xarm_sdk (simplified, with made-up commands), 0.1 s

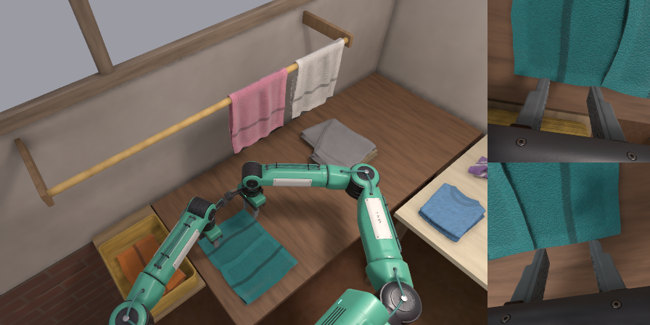R 640 -200 114, -1 7 -100, 100 0 -1, 44. L 632 -14 112, -1 -6 -100, -100 -1 1, 41. Base. Camera 50 234 1258, 53 -37 -76, -61 -79 -4
right.set_servo_cartesian([639.5, -199.9, 114.0, -179.5, -3.9, 90.1])
right.set_gripper_position(339)
left.set_servo_cartesian([632.0, -13.9, 112.1, 179.4, -3.5, -89.2])
left.set_gripper_position(317)
base.move(0.0, 0.0, 0.0)

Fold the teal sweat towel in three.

right.set_servo_cartesian([645.2, -199.2, 90.9, -178.9, -3.7, 89.7])
right.set_gripper_position(316)
left.set_servo_cartesian([639.5, -12.2, 89.7, 179.0, -3.3, -89.2])
base.move(0.0, -0.1, 0.0)
